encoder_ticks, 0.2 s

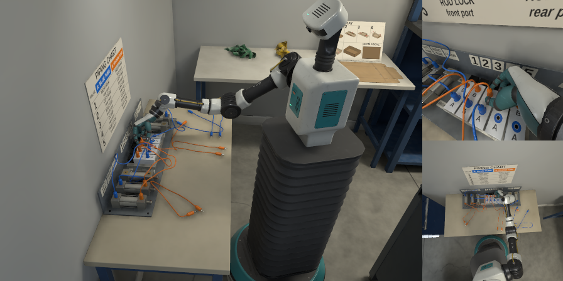R joints 42 17 59 47 -62 8, 669 -268 926, 10 62 -77, 99 -16 0, 10, tips 15 29 125, 15 65 126, 6 44 72, -10 40 65, -21 39 59. Torso joints 399. Base. Camera 607 956 1864, -17 -77 -61, -98 20 2
2526,2239,2719,2586,1346,2143,10,15,29,125,15,65,126,6,44,72,-10,40,65,-21,39,59,399,0,0,2048

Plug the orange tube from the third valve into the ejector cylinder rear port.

2525,2257,2748,2594,1322,2160,10,15,29,125,16,65,126,6,44,73,-10,40,65,-22,39,59,399,0,0,2048
